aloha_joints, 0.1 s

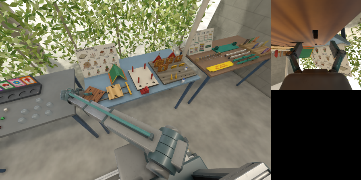R joints -39 78 158 165 -46 -76 -87, 760 374 14, 51 -48 -71, 68 73 0, 84. Torso joints 629. Base. Camera 25 144 832, 58 -21 -79, -34 -94 0
[-0.684, 1.360, 0.158, 0.165, -0.803, -1.329, -1.517, 0.88, 0.629, 0.000, 0.000, 0.000]

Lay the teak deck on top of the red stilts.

[-0.684, 1.360, 0.158, 0.165, -0.803, -1.329, -1.517, 0.46, 0.629, 0.000, 0.000, 0.000]
